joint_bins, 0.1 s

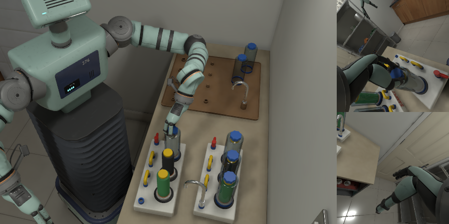R joints 39 74 10 110 114 -123 68, 471 -404 1127, 0 0 -100, 100 0 0, 81, tips 13 -10 103, 18 89 104, 3 90 105. L joints 67 55 -43 107 117 -84 8, 474 97 1011, 0 0 -100, -23 97 0, 28, tips 22 -19 104, 22 -61 105, 1 -58 105. Torso joints 241. Base. Camera 951 -449 1906, -45 50 -74, 74 67 0

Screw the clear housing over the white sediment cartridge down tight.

128 128 128 128 128 128 128 255 128 128 128 128 128 128 128 128 128 128 126 128 124 134 124 119 40 127 128 128 128 129 127 128 128 128 128 128 128 128
